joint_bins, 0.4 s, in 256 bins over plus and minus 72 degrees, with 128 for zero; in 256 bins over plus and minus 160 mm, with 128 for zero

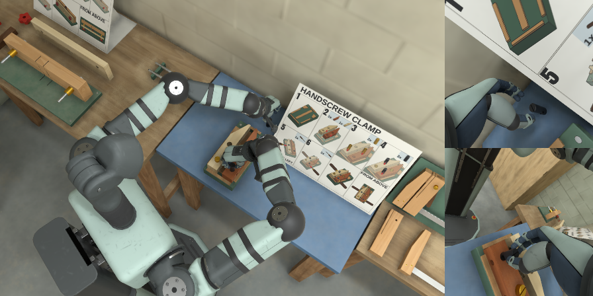R joints 110 12 62 88 36 -47 -127, 424 28 963, 0 0 -100, -63 77 0, 12, tips 13 26 104, 20 51 105, 5 51 105, -8 35 49. L joints 104 8 57 65 56 10 -17, 659 109 929, 0 0 -100, -97 -24 0, 38, tips 13 -14 104, 20 -64 105, 6 -65 106, -8 -34 55. Torso joints 749. Base. Camera 96 -344 2215, 25 32 -91, 80 -61 0

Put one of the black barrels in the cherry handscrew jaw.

125 127 125 127 126 131 126 0 128 128 128 128 128 128 128 128 128 128 128 128 128 128 128 128 128 128 128 119 128 128 128 128 128 128 128 128 128 128 128 128 128 128 128 128
